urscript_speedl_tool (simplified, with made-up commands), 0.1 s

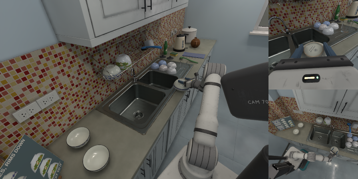R 388 702 1044, -45 23 86, 89 2 46, 71. Base. Camera 1630, -5 59 80, 100 8 0

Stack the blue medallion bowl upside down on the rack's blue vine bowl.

speedl(in_tool([0.165, -0.145, 0.004, 0.17, 0.00, -0.05]), a=5)
rq_move(117)
set_base([0.000, 0.000, 0.00])
